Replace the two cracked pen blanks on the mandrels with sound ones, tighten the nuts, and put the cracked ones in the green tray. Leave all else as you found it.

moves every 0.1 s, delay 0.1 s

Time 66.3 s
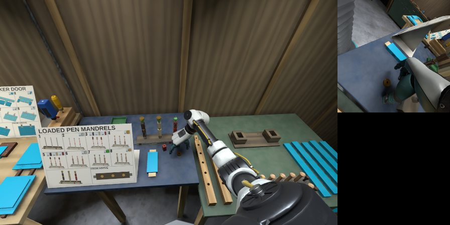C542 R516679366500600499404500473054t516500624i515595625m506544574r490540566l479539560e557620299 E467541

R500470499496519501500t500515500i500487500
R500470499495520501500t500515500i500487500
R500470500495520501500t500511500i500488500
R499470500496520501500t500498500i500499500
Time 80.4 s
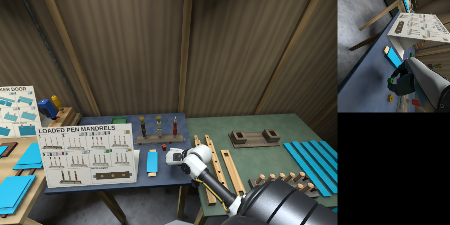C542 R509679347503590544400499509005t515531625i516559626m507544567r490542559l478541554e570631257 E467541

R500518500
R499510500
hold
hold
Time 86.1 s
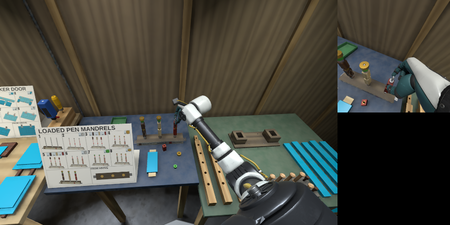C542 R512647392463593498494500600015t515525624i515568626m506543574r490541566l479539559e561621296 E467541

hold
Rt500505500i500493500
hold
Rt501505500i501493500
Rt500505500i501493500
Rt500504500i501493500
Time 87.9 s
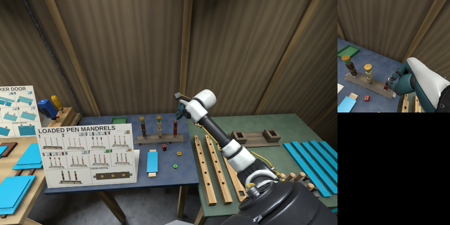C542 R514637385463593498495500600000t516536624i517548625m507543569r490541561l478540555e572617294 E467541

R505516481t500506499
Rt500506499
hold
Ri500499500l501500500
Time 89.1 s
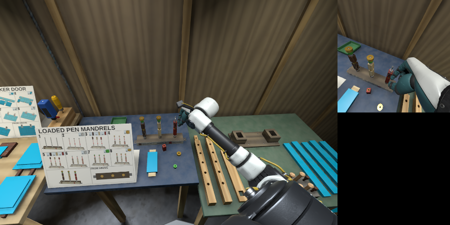C542 R515640382463593498494500600004t515533624i516560626m507543572r490541563l479539558e576617290 E467541

R489495529i499505499
R493512518r500499501
R497522507r500499501
R499523500
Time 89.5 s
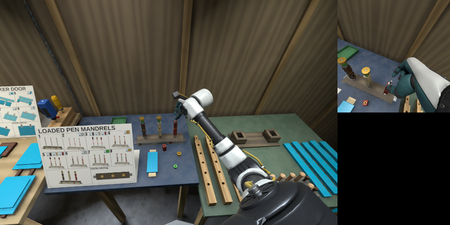C542 R512640392463593497494501600013t515527624i515567625m507543574r490541565l478539559e563619298 E467541

R500520498
R500512498
R499505498
R499500499
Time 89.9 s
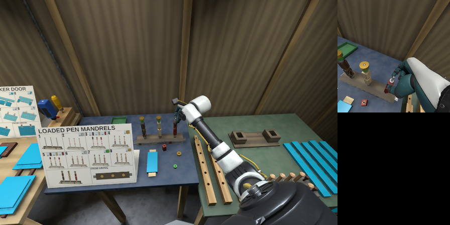C542 R512647392463593498494500600014t515526624i515567625m507543574r490540566l479539559e561621296 E467541

hold
hold
Rt500505500i500497500
hold
Rt500505500i500497500
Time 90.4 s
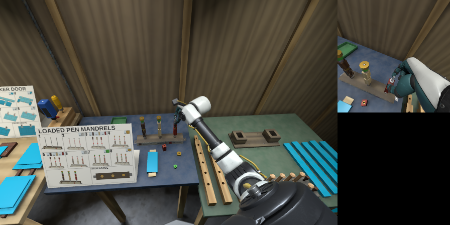C542 R512647392463593498494500600011t515529624i515565625m507543574r490540566l479539559e561621296 E467541

Rt500504500i500496500
Rt500504500
Rt500504500i500496500
Rt500499500i500496500
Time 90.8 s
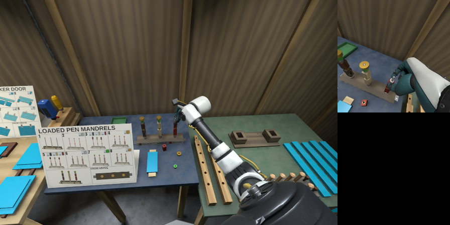C542 R512647392463593498494500600004t515533625i515561625m507543574r490540566l479539559e561621296 E467541

Ri500496500
Ri500496500
Ri501495500
Rt500503499i500498499
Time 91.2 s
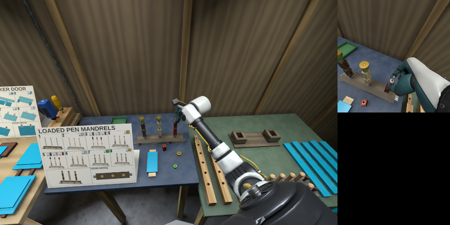C542 R512647392463593498494500600004t515531625i516557626m507543574r490540566l479539559e561621296 E467541

Rt501507498i501497498m500500498r500500499l500500499
Rm500500497r500500497l501500498
Rt500506499i500496499m500500497l501500497
Rt500505499i500495499m500500497r500500497
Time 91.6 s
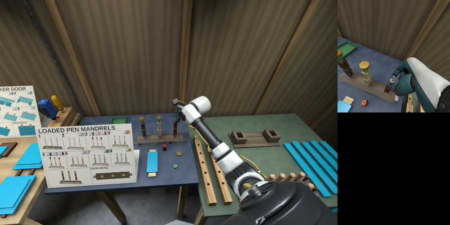C542 R512647392463593498494500600002t515533624i516557625m507544572r490540564l479539558e561621296 E467541

Rl500501498
Rm500500498r499501498
hold
R500494499
R500488499
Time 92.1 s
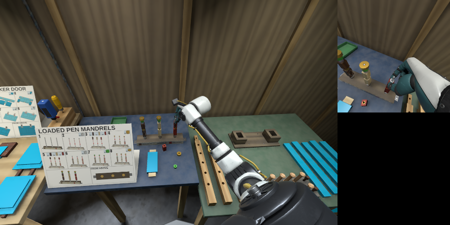C542 R512647392463593498494500600002t515533624i516557625m507544569r490541561l479540555e561621296 E467541

R499481499
R499479499
R499478499
R500480499
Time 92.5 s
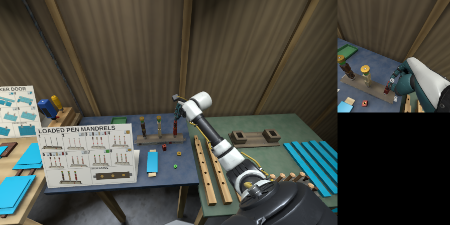C542 R512641392463593498495500600002t515533624i516557625m507544569r490541561l479540555e562620297 E467541

R500483499
hold
hold
hold
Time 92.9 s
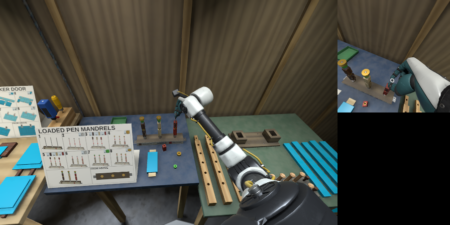C542 R512636392463593498494500600002t515533624i516557625m507544569r490541561l479540555e563618299 E467541

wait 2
R501496491
R504496483
R509509471
R512525462
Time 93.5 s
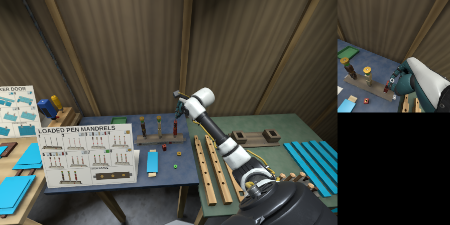C542 R514637387463593498495500600002t515533624i516557625m507544569r490541561l479540555e570617295 E467541

R513536457
R512539457
R512540459
R512540459
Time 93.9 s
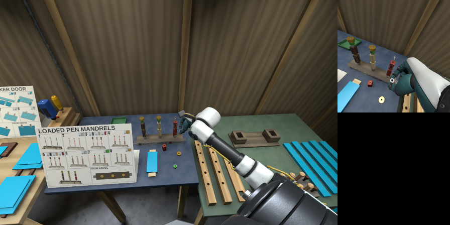C542 R518650372463593498495500600002t515533624i516557625m507544569r490541561l479540555e581617284 E467541

R512540460
R511541460
R511543462
R510544466
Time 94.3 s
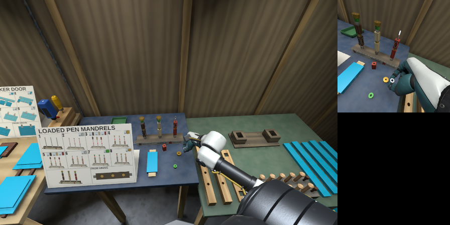C542 R523667357463593498494500600002t515533624i516557625m507544569r490541561l479540555e588618269 E467541

R507544476
R503540487
R500532494
R499521498
